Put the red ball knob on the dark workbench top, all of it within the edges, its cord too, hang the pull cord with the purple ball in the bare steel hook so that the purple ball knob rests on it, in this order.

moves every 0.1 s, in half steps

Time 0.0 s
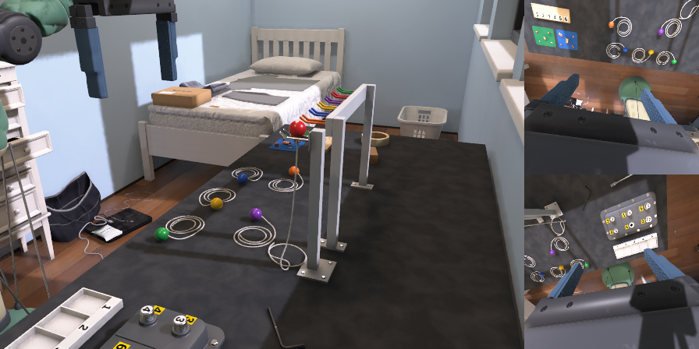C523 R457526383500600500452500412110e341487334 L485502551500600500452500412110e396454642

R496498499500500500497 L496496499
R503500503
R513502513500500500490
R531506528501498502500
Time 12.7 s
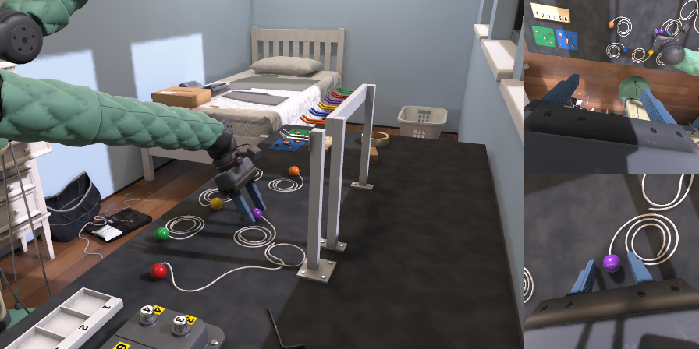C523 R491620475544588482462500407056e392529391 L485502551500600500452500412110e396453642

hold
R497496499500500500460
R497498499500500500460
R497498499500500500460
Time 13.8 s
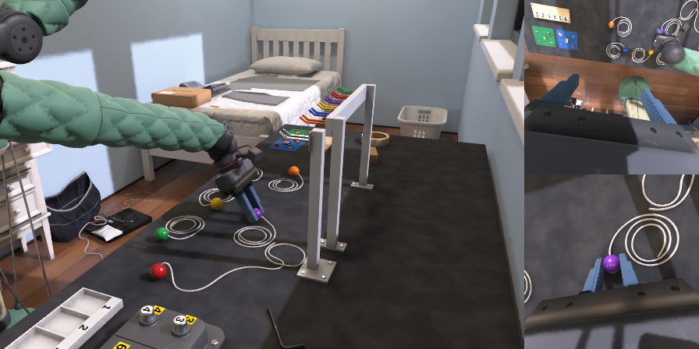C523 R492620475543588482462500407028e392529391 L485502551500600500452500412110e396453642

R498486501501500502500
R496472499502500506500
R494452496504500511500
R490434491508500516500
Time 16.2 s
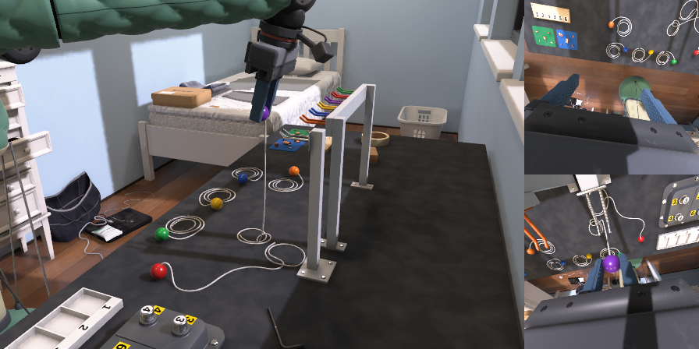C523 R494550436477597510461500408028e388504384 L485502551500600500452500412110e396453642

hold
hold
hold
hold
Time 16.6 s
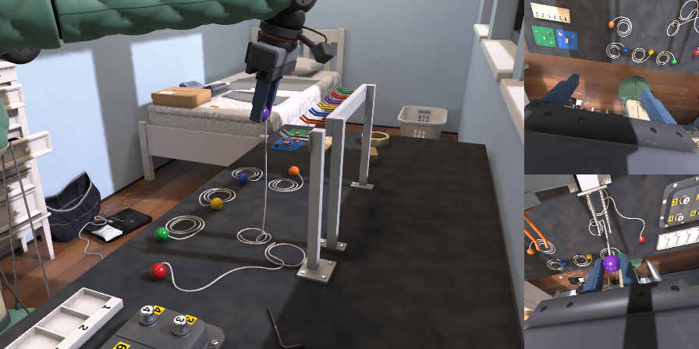C523 R494550436477597510461500408028e388504384 L485502551500600500452500412110e396453642

hold
hold
hold
R503498497
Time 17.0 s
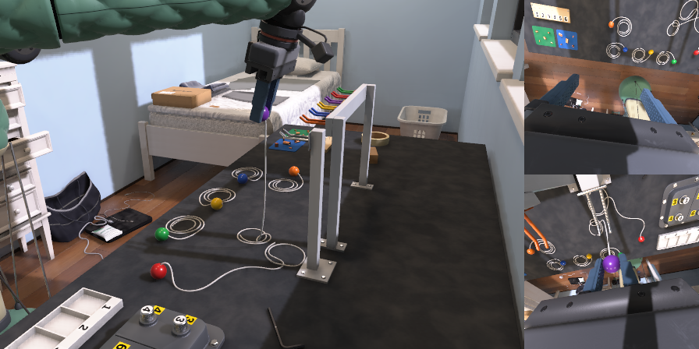C523 R494550436477597510461500408028e388504384 L485502551500600500452500412110e396453642

R510500492
R520502489
R528502484
R536500481
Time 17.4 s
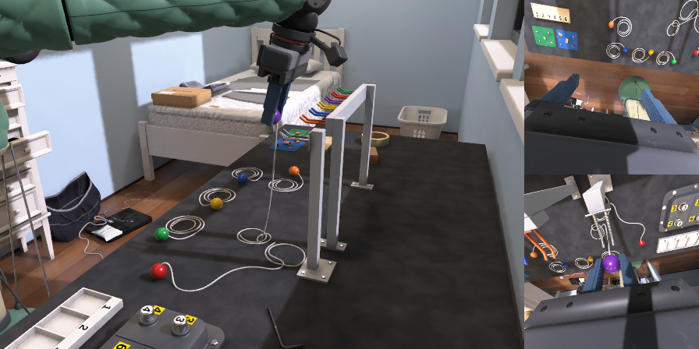C523 R500551434476597510461500408028e390505389 L485502551500600500452500412110e396453642

R536500481
R532504483
R523510486
R513512489
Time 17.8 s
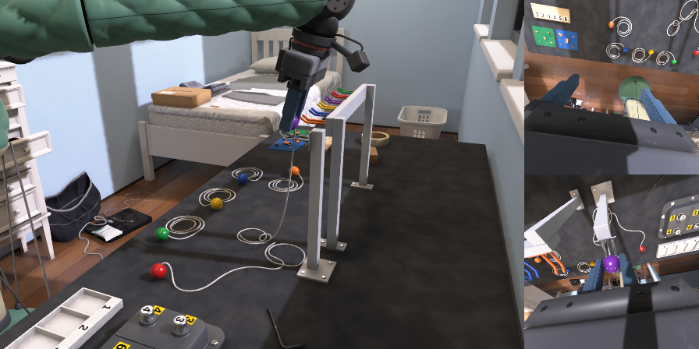C523 R507553430476597510461500408028e394506399 L485502551500600500452500412110e396453642

R506514494
R501510497
R497506499
hold
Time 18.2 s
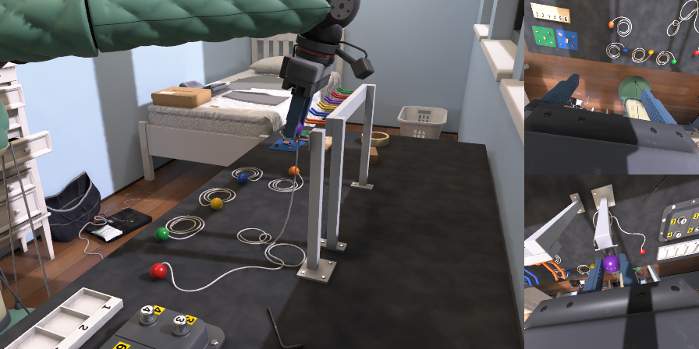C523 R508555430477597510461500408028e395508401 L485502551500600500452500412110e395453642

hold
hold
hold
hold
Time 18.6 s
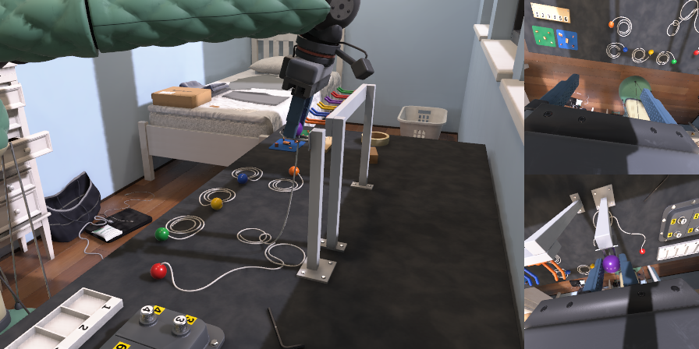C523 R508555430477597510461500408028e395508401 L485502551500600500453500412110e395453642

R493498498
hold
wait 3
R495498498500500500522
hold
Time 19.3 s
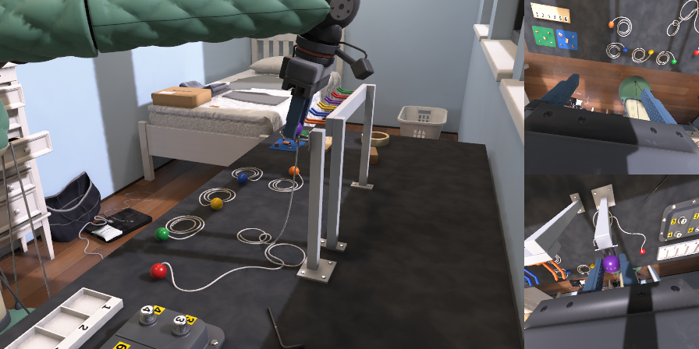C523 R508555430477597510461500408028e395508401 L485502551500600500452500412110e396453642

hold
R494498500
hold
hold
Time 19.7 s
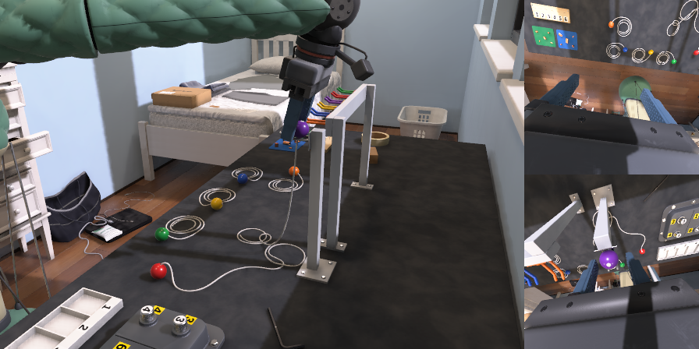C523 R508555429476597510461500408050e395508400 L485502551500600500452500412110e396453642

L496496499
hold
hold
hold
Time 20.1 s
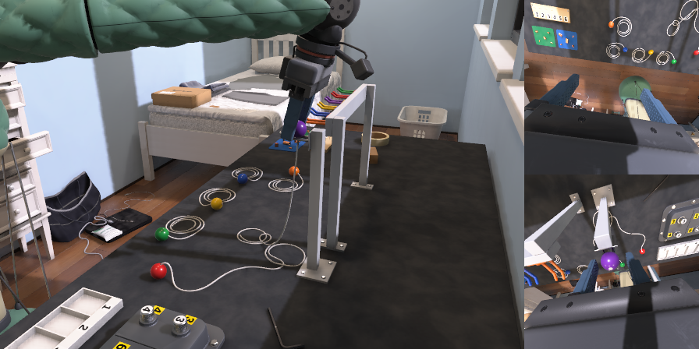C523 R508555430477597510461500408050e395508401 L485502551500600500452500412110e396453642

hold
R496488501
R496476501
R491456503
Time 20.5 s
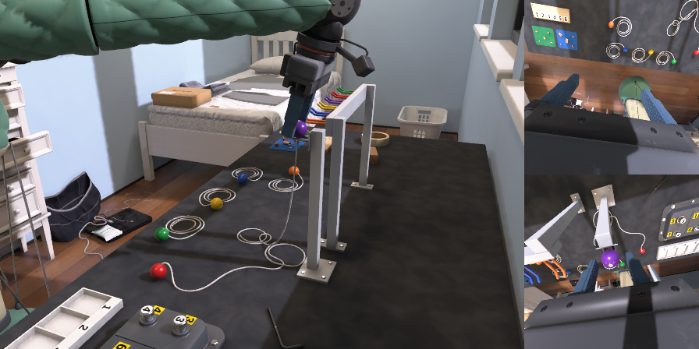C523 R508553430476597510461500408050e395507401 L485502551500600500452500412110e396453642

R480442505
R466432512
R453434516
R457448517
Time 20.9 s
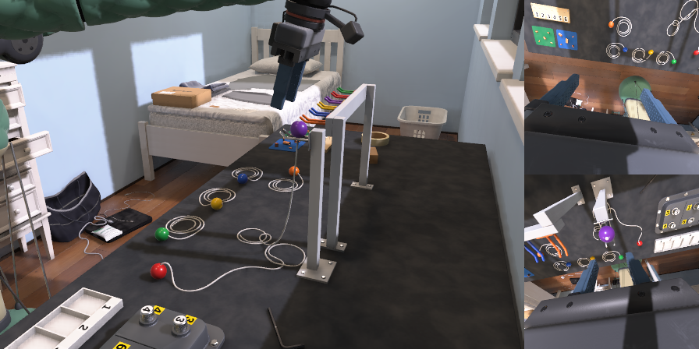C523 R503541432477597510461500408050e392500394 L485502551500600500452500412110e395453642

R468466513
R482484508
R492494503
hold
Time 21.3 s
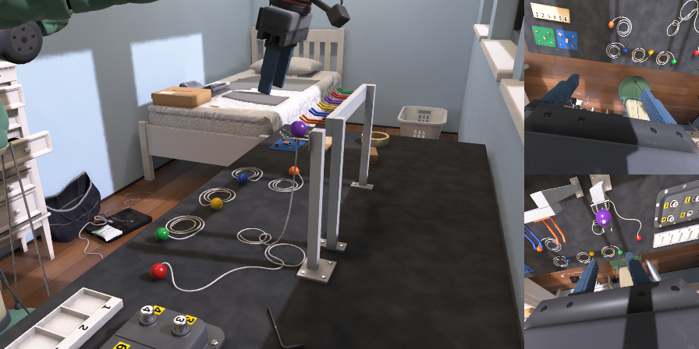C523 R499537434477597510461500408050e390498391 L485502551500600500452500412110e396453642

hold
hold
hold
hold
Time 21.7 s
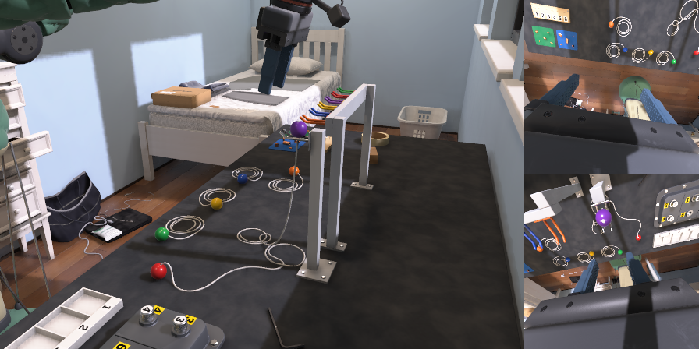C523 R499537434477597510461500408050e390498391 L485502551500600500452500412110e396453642

R496496499
hold
R496498499
hold
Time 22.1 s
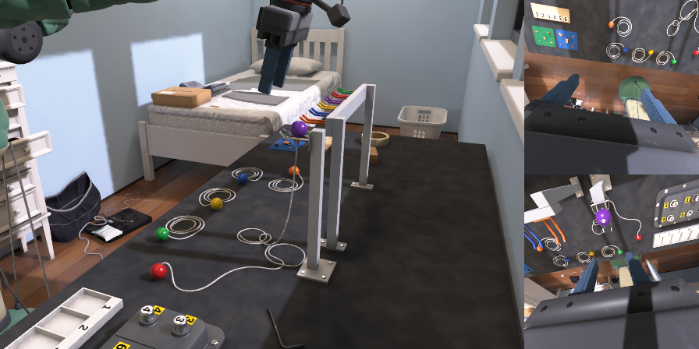C523 R499537434477597510461500408050e390498391 L485502551500600500452500412110e396453642

hold
hold
hold
hold
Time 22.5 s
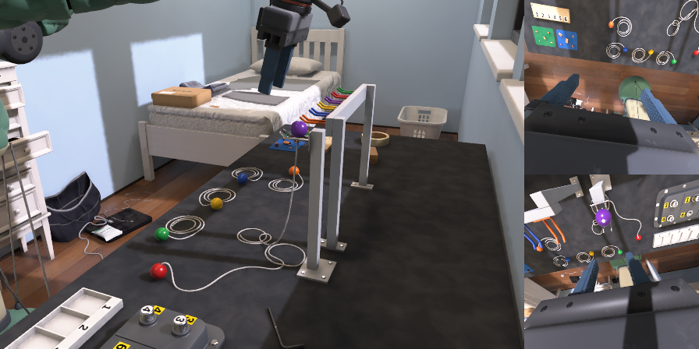C523 R499537434477597510461500408050e390498391 L485502551500600500452500412110e396453642

done
